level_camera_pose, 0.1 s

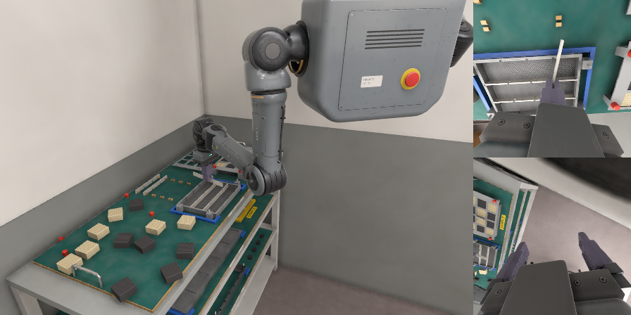R 389 257 1376, 0 100 0, 98 0 18, 94. L -131 579 1092, -1 100 4, 61 -2 79, 2. Base. Camera 656, -1 41 91, 100 3 0
R597564594500600500598500518094 L467645523499600504561498579002 B500500500

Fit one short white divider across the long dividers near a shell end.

L473645522501600501549498587000
